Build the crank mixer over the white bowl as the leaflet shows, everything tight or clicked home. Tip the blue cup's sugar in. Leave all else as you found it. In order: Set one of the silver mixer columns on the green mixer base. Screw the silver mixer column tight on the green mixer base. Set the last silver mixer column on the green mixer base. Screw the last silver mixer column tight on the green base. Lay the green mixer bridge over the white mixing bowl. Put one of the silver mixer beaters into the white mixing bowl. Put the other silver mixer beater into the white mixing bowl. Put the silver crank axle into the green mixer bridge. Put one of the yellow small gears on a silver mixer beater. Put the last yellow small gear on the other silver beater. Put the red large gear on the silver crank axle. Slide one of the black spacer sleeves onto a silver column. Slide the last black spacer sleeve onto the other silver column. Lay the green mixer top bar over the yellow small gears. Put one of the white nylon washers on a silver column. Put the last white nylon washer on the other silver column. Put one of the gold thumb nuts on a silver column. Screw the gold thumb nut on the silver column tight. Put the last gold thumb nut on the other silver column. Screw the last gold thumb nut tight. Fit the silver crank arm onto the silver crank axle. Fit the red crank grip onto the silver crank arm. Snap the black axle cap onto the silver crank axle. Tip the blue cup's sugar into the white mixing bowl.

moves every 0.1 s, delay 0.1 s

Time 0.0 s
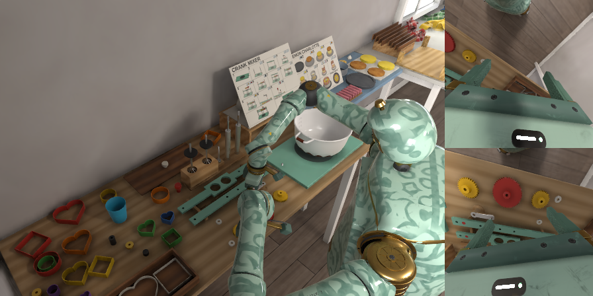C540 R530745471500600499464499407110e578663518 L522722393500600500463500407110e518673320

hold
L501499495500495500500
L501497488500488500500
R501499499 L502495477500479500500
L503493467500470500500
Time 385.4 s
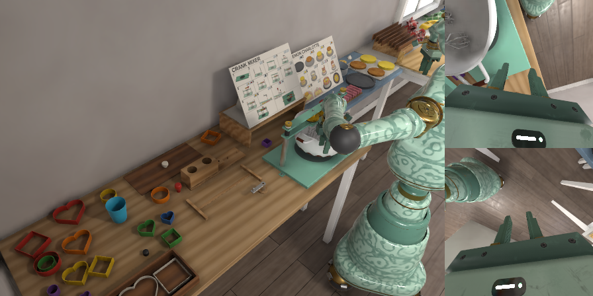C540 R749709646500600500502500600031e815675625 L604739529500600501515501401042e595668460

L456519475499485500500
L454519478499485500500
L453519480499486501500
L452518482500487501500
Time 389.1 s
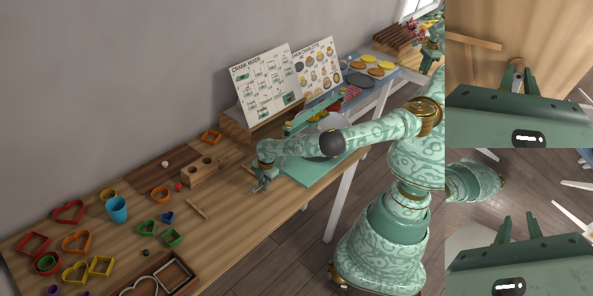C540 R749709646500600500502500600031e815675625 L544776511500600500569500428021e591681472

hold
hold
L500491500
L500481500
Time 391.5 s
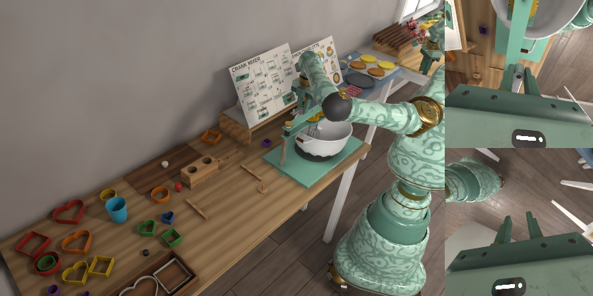C540 R749709646500600500502500600031e815675625 L582705553500600499569500427021e591653481

L536498539
L537498538
L536497538
L536497538
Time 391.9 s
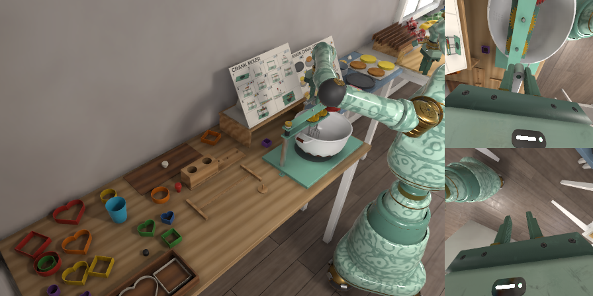C540 R749709646500600500502500600031e815675625 L600704572500600499569499427021e591650498

L537498538501501500500
L536498538
L533498535
L529498531
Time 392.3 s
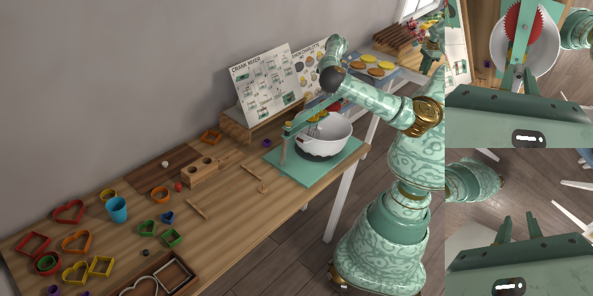C540 R749709646500600500502500600031e815675625 L614703587500600499568500427021e595648517

L521498523
L513499514
L506500506
L502500502
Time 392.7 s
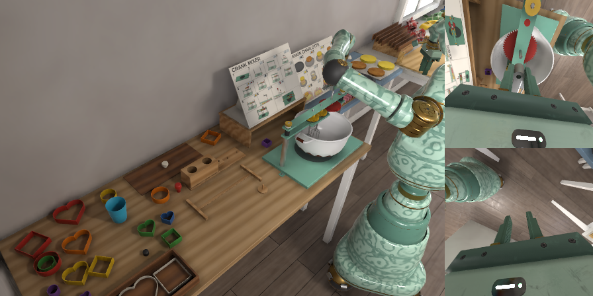C540 R749710646500600500502500600031e815675625 L624702597500600499568500427021e600648529

hold
hold
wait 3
L505500503
L509501507
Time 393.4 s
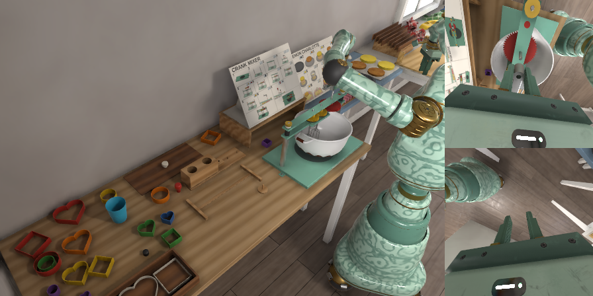C540 R749709646500600500502500600031e815675625 L624702598500600500568500427021e600648530

L508504507
L505506504
L501504501
L500501499
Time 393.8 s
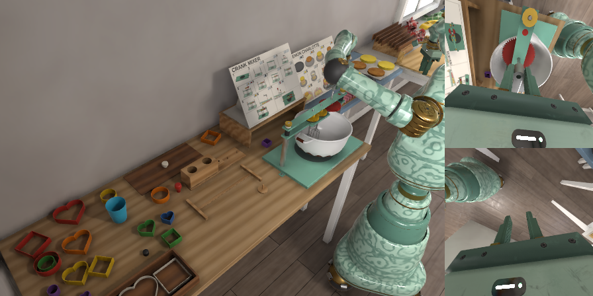C540 R749710646500600500502500600031e815675625 L627704601500600500568500427021e602649533

hold
hold
L500500500
L500500501
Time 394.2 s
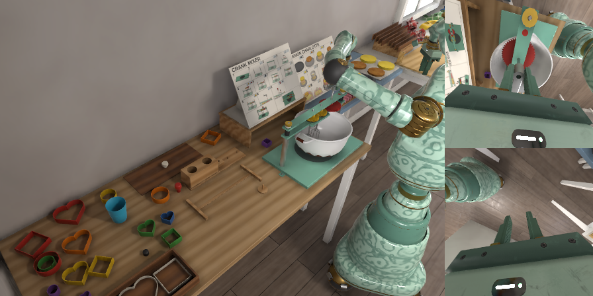C540 R749709646500600500502500600031e815675625 L627705601500600500568500427021e602649533

L501501500
L501503499
L500504499
L500503500
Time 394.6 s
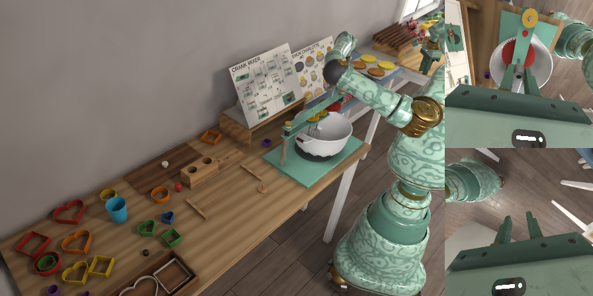C540 R749709646500600500502500600031e815675625 L627706601500600500568500427021e602650533

L500502500
hold
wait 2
L500501500500499500500
L501501499500496500500
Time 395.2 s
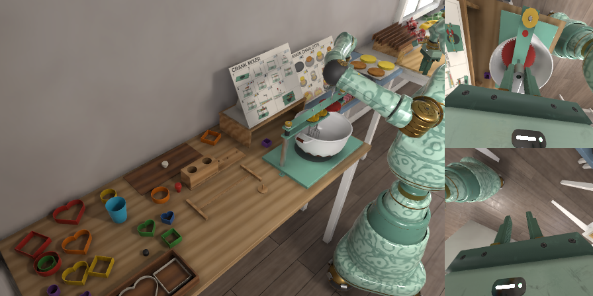C540 R749709646500600500502500600031e815675625 L627706601500600500568500427021e602650533

L502501499500494500500
L502501500500499500500
L501501501500506500500
L500501502500509500500
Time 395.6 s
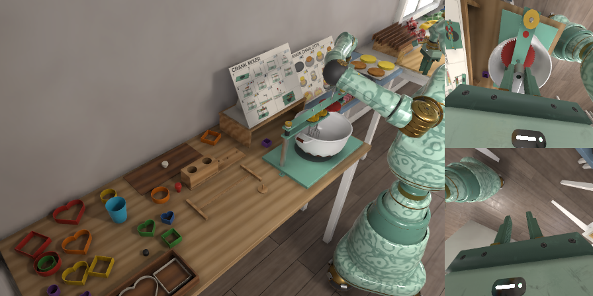C540 R749709646500600500502500600031e815675625 L628706601500600500571500430021e602650533

L499501502500508500500
L498502501500501500500
L497502499500494500500
L497502498500492500500
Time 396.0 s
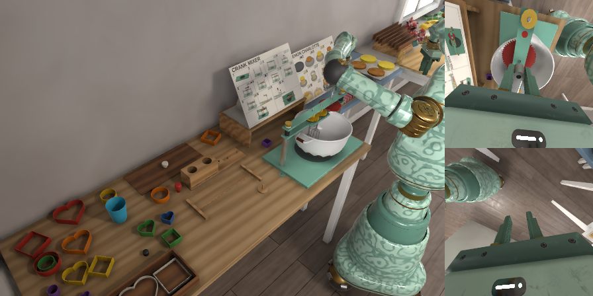C540 R749709646500600500502500600031e815675625 L627706601500600500566500425021e602650534

L498502498500493500500
L499501497500498500500
L501501497500505500500
L502501498500509500500
